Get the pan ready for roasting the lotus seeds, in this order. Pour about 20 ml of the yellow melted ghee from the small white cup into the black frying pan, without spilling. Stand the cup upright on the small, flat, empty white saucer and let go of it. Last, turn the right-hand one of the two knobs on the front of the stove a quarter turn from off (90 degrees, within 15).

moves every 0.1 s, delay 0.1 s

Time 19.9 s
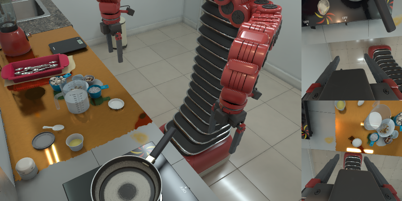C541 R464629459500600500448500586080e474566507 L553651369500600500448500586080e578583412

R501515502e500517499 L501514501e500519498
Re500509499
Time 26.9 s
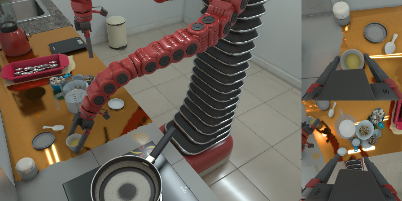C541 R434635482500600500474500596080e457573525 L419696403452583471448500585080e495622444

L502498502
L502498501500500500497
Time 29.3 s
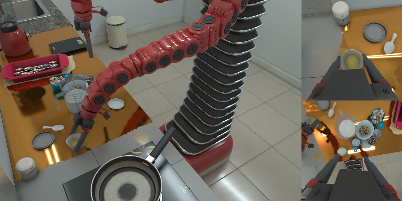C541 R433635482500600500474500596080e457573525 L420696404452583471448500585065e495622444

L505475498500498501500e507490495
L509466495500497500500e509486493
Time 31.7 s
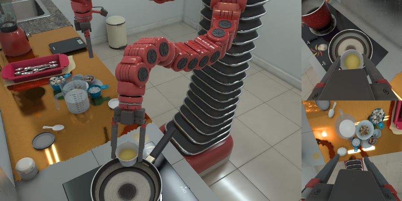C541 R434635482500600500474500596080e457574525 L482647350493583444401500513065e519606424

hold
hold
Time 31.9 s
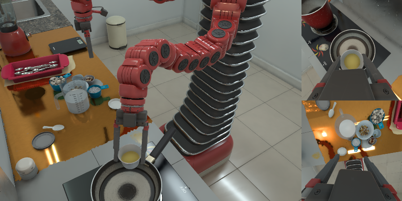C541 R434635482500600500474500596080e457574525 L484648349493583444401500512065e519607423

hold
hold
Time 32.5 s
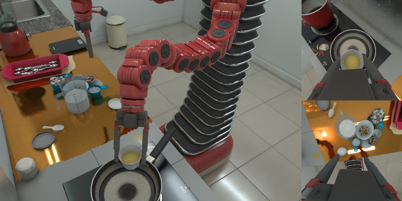C541 R434635482500600500473500596080e457574525 L484648349494583444401500511065e519606423

hold
hold
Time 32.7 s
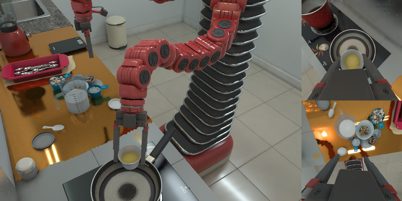C541 R434635482500600500474500596080e457574525 L483648349494583444401500511065e519606423

L500499500498500500500
L500500498496501500500
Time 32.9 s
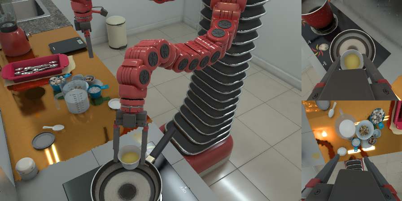C541 R434635482500600500473500596080e457574525 L483648349494583444401500511065e519606423

L499501494493501501500
L498502491490501501500
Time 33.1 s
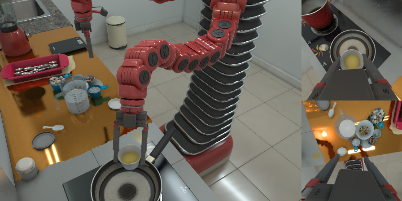C541 R434635482500600500474500596080e457574525 L483648349494582443401500511065e519607424

L498504486486500502500
L497504484482500503500
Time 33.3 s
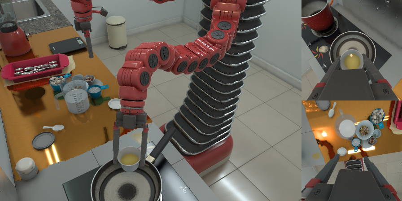C541 R434635482500600500474500596080e457574525 L483649347493579440401500512065e519610425

L497504482480500503500
L497504484478500503500
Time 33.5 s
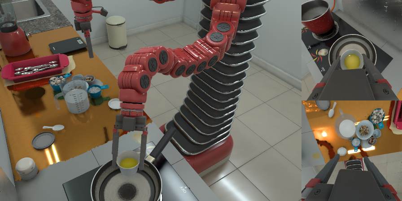C541 R434635482500600500474500596080e457574525 L483650344492574433401500512065e518615427

L498503485478500503500
L498501487477500503500
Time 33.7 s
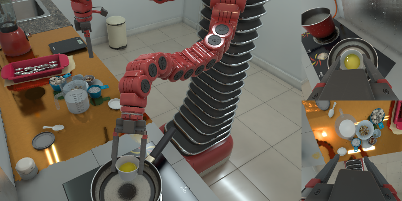C541 R434635482500600500474500596080e457574525 L482651341491566425401500512065e517622430

L499499489478500503500
L499499493480500503500
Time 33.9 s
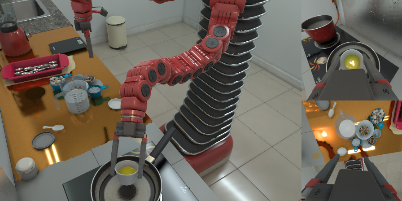C541 R434635482500600500473500596080e457574525 L482651339490556418401500512065e517629434

L499497496482500503500
L500495498483500503500
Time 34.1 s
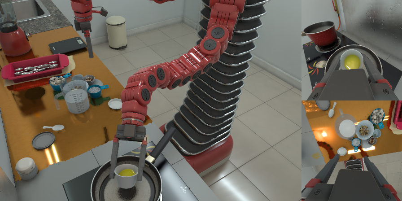C541 R434635482500600500473500596080e457574525 L481652337490546412401500512065e517635436

L501495500484500502500
L501494500485500502500
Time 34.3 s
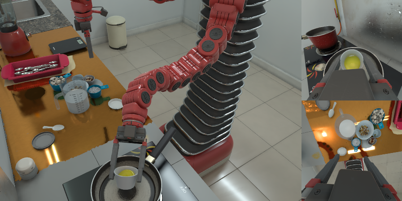C541 R434635482500600500473500596080e457574525 L481651336489537408401500512065e517640439

L501493501485500502500
L501494503486500502500
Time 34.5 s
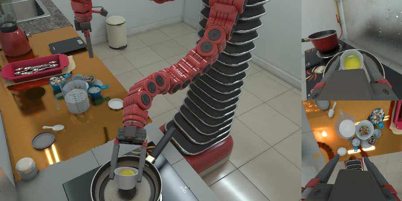C541 R434635482500600500474500596080e457574525 L481650336489529405401500512065e518644440

L502493504486500502500
L500492504486501502500
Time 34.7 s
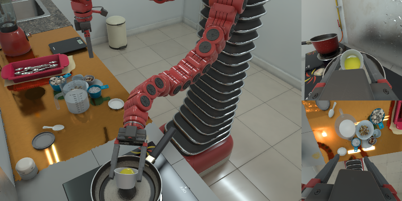C541 R434635482500600500474500596080e457574525 L482650336489521403401500511065e518647442

L501492504486500502500
L501492503486500502500
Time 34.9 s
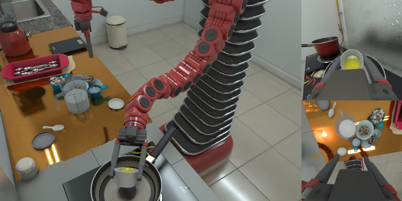C541 R434635482500600500474500596080e457574525 L481649337489514402401500512065e519651443

L501493504487500502500
L502494504488500502500
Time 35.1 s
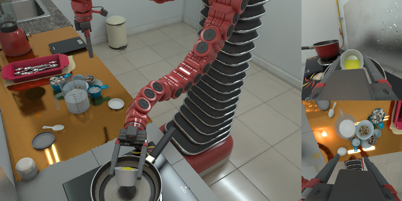C541 R434635482500600500474500596080e457574525 L481648337488506401401501512065e520653444

L502495504489500502500
L501495504491500502500
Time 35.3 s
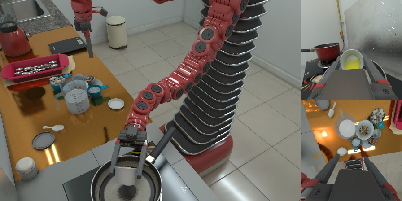C541 R434635482500600500473500596080e457574525 L481647338488499401401500512065e521655444

L501496503493500501500
L501495503494500501500
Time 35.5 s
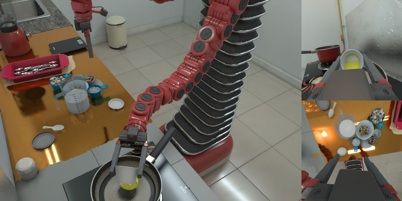C541 R434635482500600500473500596080e457574525 L482647338488493401401500512065e522657444

hold
L501497502497500501500
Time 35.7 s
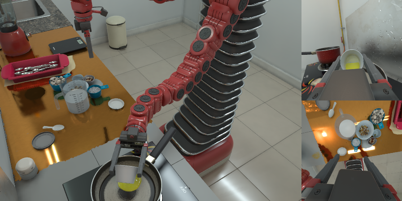C541 R434635482500600500473500596080e457574525 L481646338488490401401500512065e522658444

hold
L501499501499500500500
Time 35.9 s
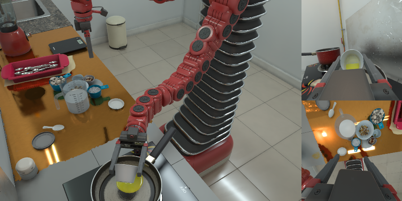C541 R434635482500600500474500596080e457574525 L481646339488488401401500512065e522658444

L501499501
hold
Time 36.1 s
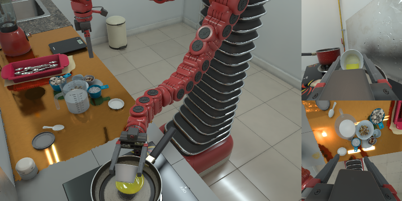C541 R434635482500600500474500596080e457574525 L481646339488487402401500512065e522658444

hold
hold
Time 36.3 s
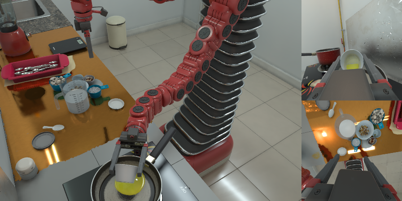C541 R434635482500600500474500596080e457574525 L481646339488487402401500512065e522658444

hold
hold
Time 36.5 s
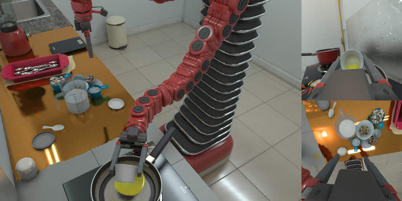C541 R434635482500600500474500596080e457574525 L481646339488487402401500512065e522658444

L501499501502500500500
L501500500504500499500
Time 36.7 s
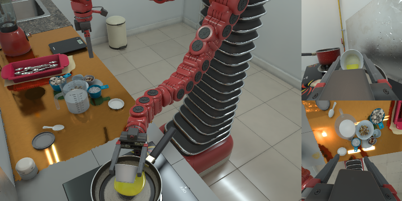C541 R434635482500600500474500596080e457574525 L481646339488487402401500512065e522658444

L501501499508500499500
L501502497512500498500
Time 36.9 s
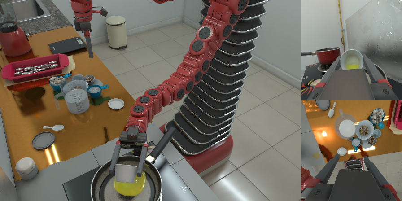C541 R434635482500600500473500596080e457574525 L481646339488489401401500512065e522658444

L501504497517500498500
L500506496520500497500
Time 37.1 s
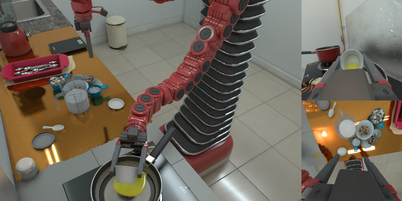C541 R434635482500600500473500596080e457574525 L482647338488494401401500512065e522657444

L500508496523500497500
L500506497523500497500
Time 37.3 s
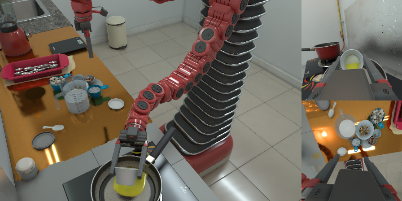C541 R434635482500600500473500596080e457574525 L482648337489505401401500511065e521654444

L499505499524501497500
L500505502524501496500
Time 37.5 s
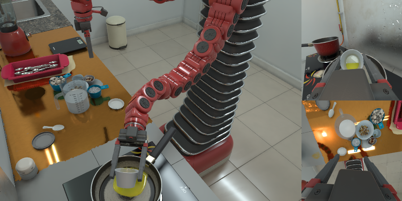C541 R434635482500600500474500596080e457574525 L482650336489518402401500511065e519649442

L500504505524501496500
L501502508524500496500e496453482
